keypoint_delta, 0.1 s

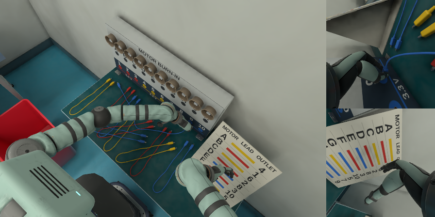R 237 790 101, 36 82 -45, 78 0 62, 81, tips 13 -10 103, 18 89 104, 3 90 105. L 170 1009 416, 33 85 40, -76 -1 65, 1, tips 16 -29 104, 14 -48 105, 5 -38 53. Base. Camera 1075, 3 89 45, 100 -4 0

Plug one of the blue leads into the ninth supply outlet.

R500501501501499500501499500t500500500i500500500 L497502499504500498497500504t500479491i504522490m500500500 B500500500
